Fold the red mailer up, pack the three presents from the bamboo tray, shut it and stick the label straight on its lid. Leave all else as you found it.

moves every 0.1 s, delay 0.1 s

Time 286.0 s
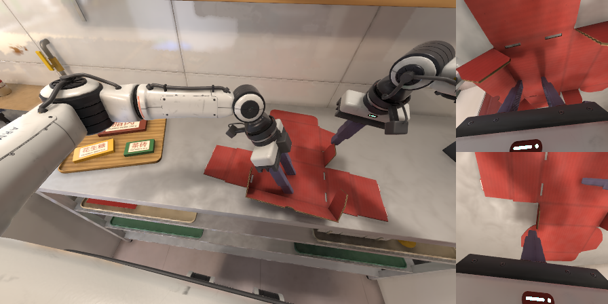C550 R580601340503596527406493534000e616526257 L541610309551584482535499594051e432549313 E512550

R493514501
R496506493
R498500491
R497497491
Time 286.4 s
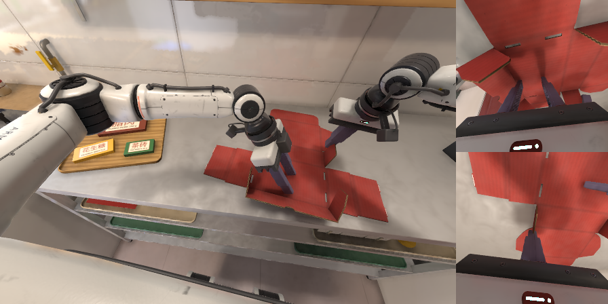C550 R577605340502596528405493529000e615528259 L541610308551584481535499594051e432549313 E512550

R497494491
R497492490
R497491488
R496490486499499501500 L499514498
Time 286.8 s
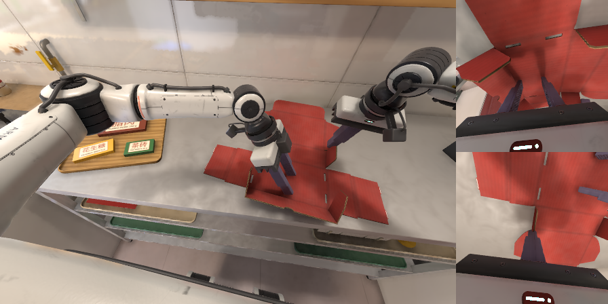C550 R576601337502596528405493529000e617527256 L541610308551584481536500593051e432549313 E512550

R495491483
R494493479
R493498475
R494503474
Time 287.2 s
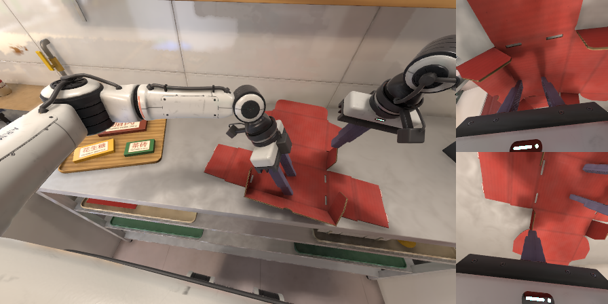C550 R574595331501595530404492528000e619525252 L541610308550584480537500593051e432550313 E512550

R493508473
R494512474
R495517477
R497521482
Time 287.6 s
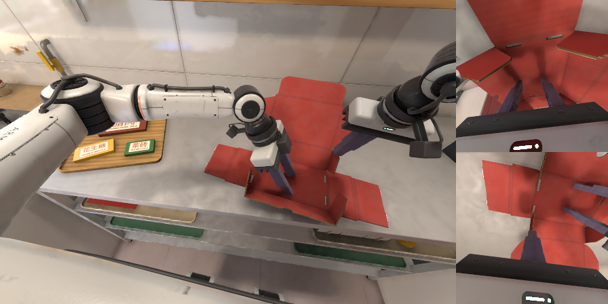C550 R572593322501595530404492528000e622524248 L541610308551584480537500593051e433550313 E512550

R499522487
R501522493 L499512500500498502525
R502521497e499501502 L495498502501497505500
Re499500502 L489480504502495508500
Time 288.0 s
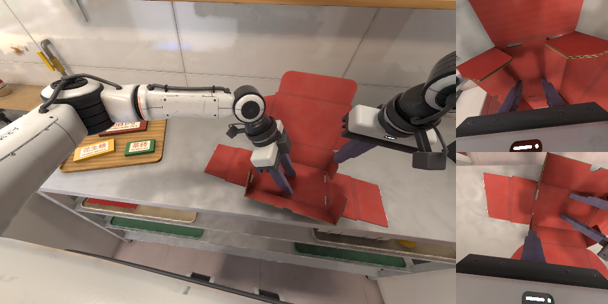C550 R570594318500596529404492528000e623525246 L541610308550585481535500594051e433550313 E512550

L482460505504495511500e498460503
R504519501 L472453503505496515500e499452500
L462457497505497518500e500453497
L455465493505499520500e498456494
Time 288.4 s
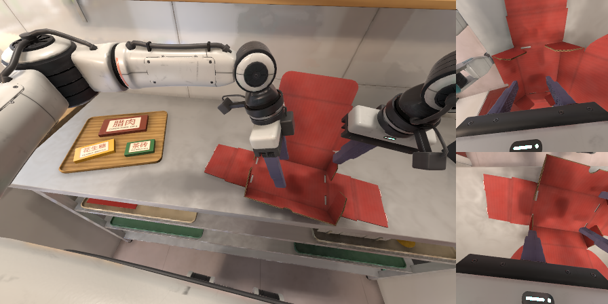C550 R570594317500596528404492528000e623523246 L530593309534594490529499596076e432534314 E512550

L458483495505500520500
L466502499504500518500
L480507501502500512500
L491505501501500506500
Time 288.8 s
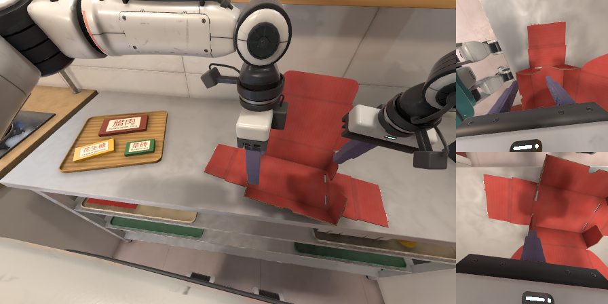C550 R570594317500596528404492528000e623523246 L513587306508600498529499596076e432521312 E512550

hold
hold
L501501502
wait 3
L502502502
hold
L502503502
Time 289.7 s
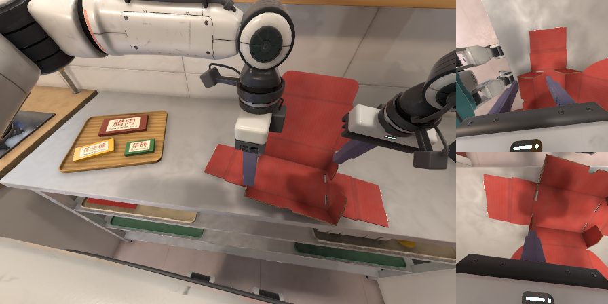C550 R570594317500596528404492528000e623523246 L511588306505600499529499596076e433520312 E512550

hold
hold
L501501502
R503519499 L501508504500501500500
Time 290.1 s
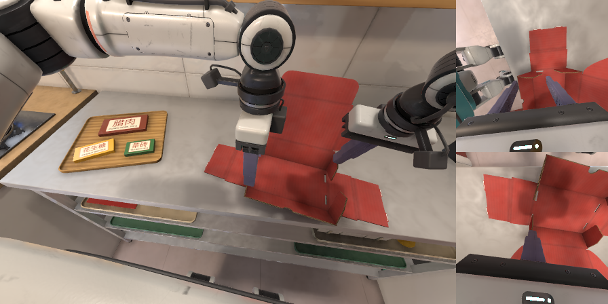C550 R570594317500596528404492528000e623523246 L512588306505600499529500596076e433520312 E512550

R502519495 L500520507500504500500
R501518493 L501524510499504500500
R501516493 L503518511
R501514492 L505509514
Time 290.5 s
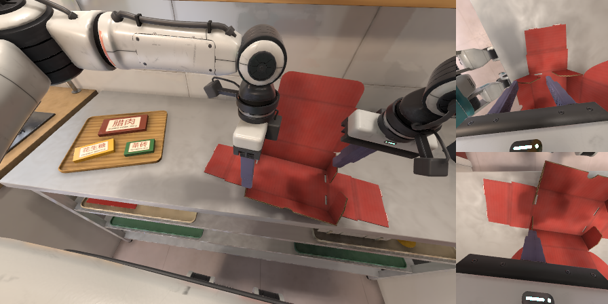C550 R569596314500596528404492528000e623523245 L512595309505600498533500595076e433524312 E512550

R500513490 L506503517
R500511493 L507502520
R501509497 L507504521
L506507520502500500500
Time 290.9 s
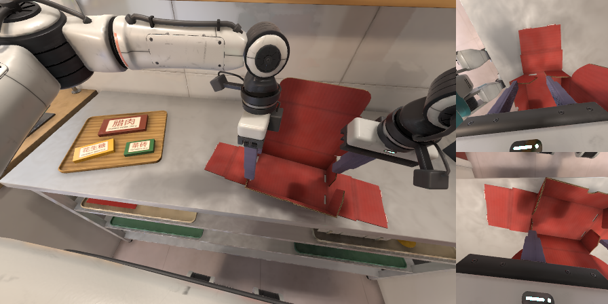C550 R568597311501596528404492528000e624524244 L514595315505600497533502594077e435526313 E512550

L505510517e506500500
L504513513e504501500
L503516509e503507501
R504497500498501500524 L501517505
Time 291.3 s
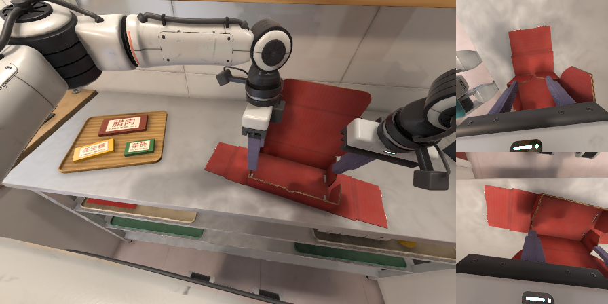C550 R568597311500596528404492528000e624524244 L516596322505600497533501594076e439526313 E512550

R507480498
R518473489495500501500
R537483474489501503500
R549496466485502505500
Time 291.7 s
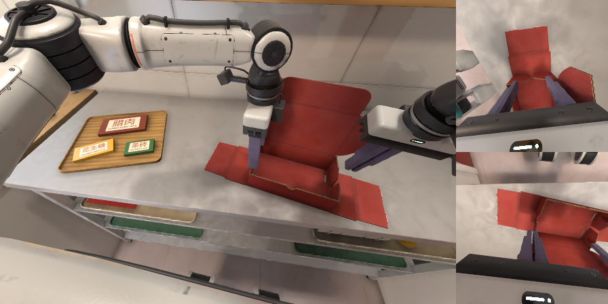C550 R574589307500598522405493529015e625523239 L517596323506600498533500594076e439527312 E512550

R553505465484501505500
R552516470487499502500
R549531477493495497500e506513474
R540538485497494494500
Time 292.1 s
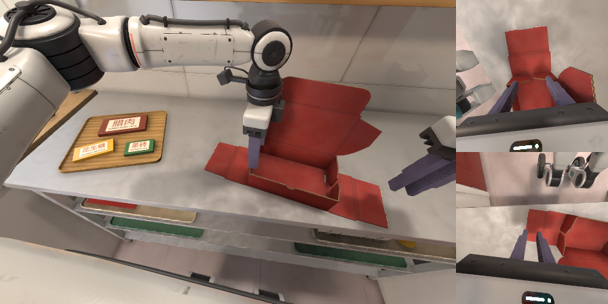C550 R597593293494600503405494530024e630529224 L517596323506600498533500594076e439527313 E512550

R525536492498496495500
R513527497
R506515499500499499500
R502506500
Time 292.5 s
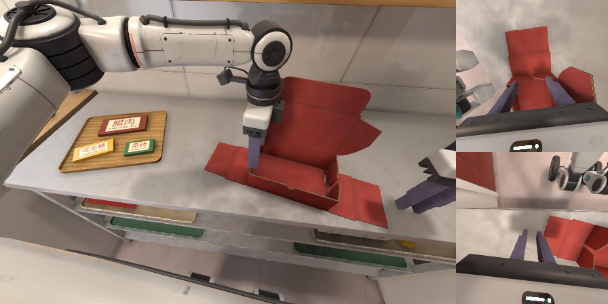C550 R607607289499600500403499525024e632533218 L517597323506600498533500594076e439527312 E512550

hold
hold
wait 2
R497508499500501500500
R494515498500503500500
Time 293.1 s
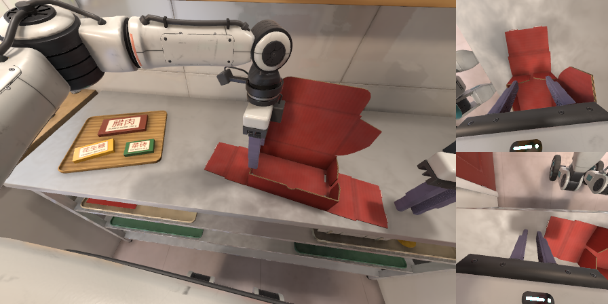C550 R607608289500600500403500525024e632534218 L517597323506600498533500594076e439527313 E512550

R495514499
R496509501
R495504502
R493503503
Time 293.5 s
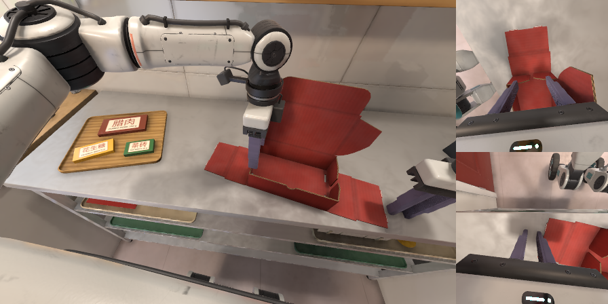C550 R605612288500600500404500527024e632535219 L517597323506600498533500594076e439527313 E512550

R492502503
R493502503500500500500
R495498502504500499500
R496495502510500498500
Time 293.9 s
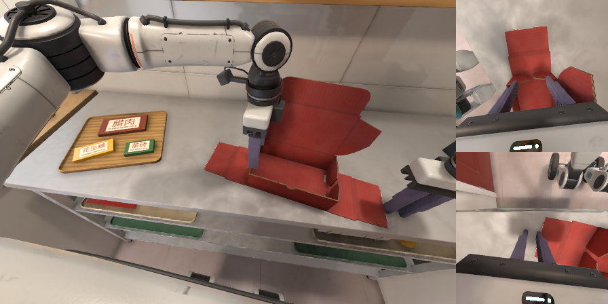C550 R603612289501600500404501527023e631534221 L517597323506600498533500594076e439527313 E512550

R496493503516500498500
R496493503520501500500
R495493501516509509500
R494493500509516518500
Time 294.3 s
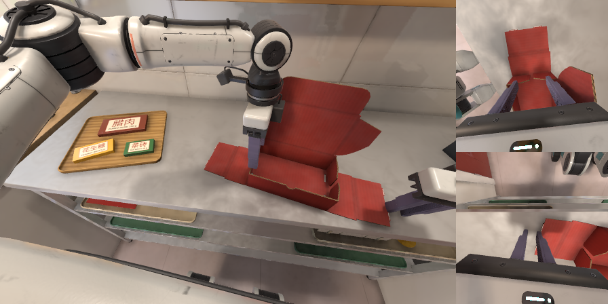C550 R602610289505597522404498529023e632537208 L517597323506600498533500594076e439527313 E512550

R493492501505513524500
R491490502504506527500
R489487503502503528500
R487485504499502527500
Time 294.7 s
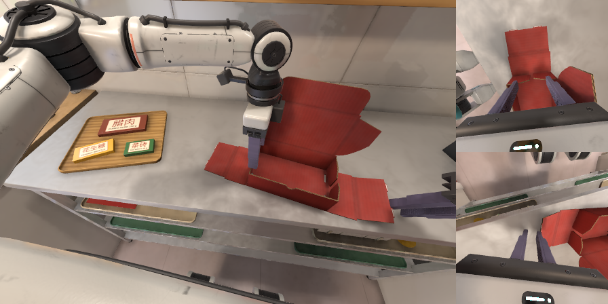C550 R600606289479592533417465544023e630541194 L517597323506600499533500594076e439527313 E512550

R485481506498499521500
R482478507496496513500
R479477509494495507500
R477478510493494504507
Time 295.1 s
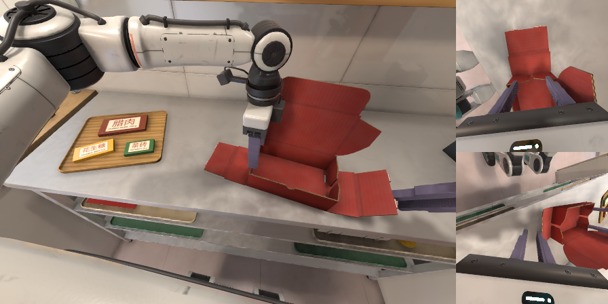C550 R594598291451582529431443545024e631540197 L517597323506600499533500594076e439527313 E512550

R475484510496495502500
R474492511500497500513
R474499511503496499500e500493514
R475503512505493499511e499492516
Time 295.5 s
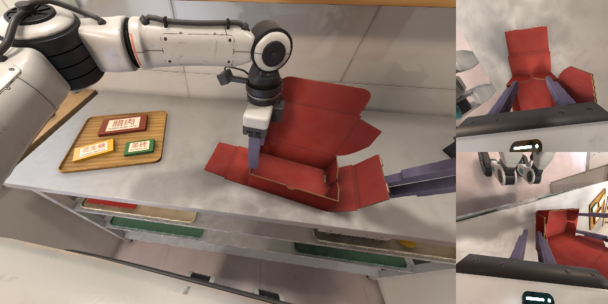C550 R583591295447582520430444543032e632537207 L517597323506600499533500594076e439527313 E512550

R476507512505493499500
R478509511504494499507
R482509509503496499500
R485508508502497499500
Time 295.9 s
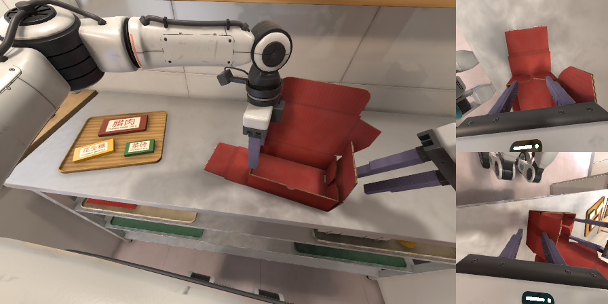C550 R572593299446582520425442532050e632534215 L517597323506600499533499594076e439527313 E512550

R486508507500499498500
R484508507498500496500
R483505507497500494500
R484504507497500492494e494487526
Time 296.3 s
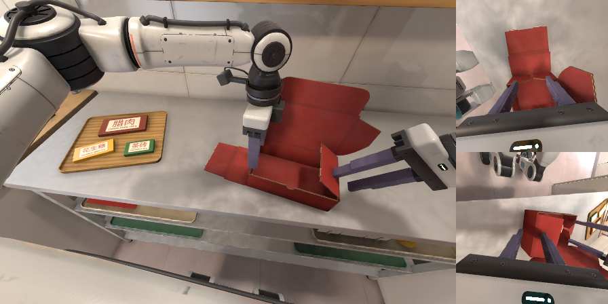C550 R566596302449584520422445530050e631533221 L517597323505600499533499594076e439527313 E512550

R490508504496500488500e492485528
R497512502495500486488e490485529
R502515500493500485500
R502517500493500484494
